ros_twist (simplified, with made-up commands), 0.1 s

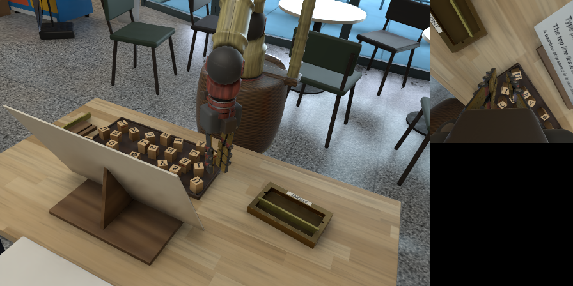R 612 152 91, 0 1 -100, 82 -57 0, 24. Base. Camera 1265 405 668, -75 -30 -59, -42 90 7

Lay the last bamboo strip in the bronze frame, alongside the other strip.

twist: {linear: {x: -0.020, y: -0.296, z: 0.013}, angular: {x: 0.01, y: 0.00, z: -0.61}}
gripper: {position: 0.024}
cmd_vel: {linear: {x: 0.000, y: 0.000}, angular: {z: 0.00}}
